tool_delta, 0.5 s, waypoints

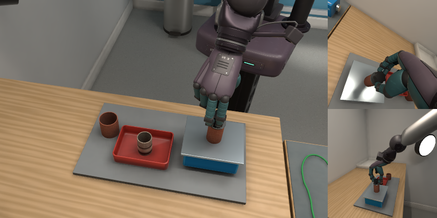R 124 463 427, 1 100 0, -44 1 -90, 24, tips 15 27 124, 24 66 126, 6 65 125, -10 43 56, -22 41 51. Camera 609, 1 72 69, 100 -2 0

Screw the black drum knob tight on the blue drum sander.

R502500500499500593485t505514496i499491498m500493498r500500500l501499501
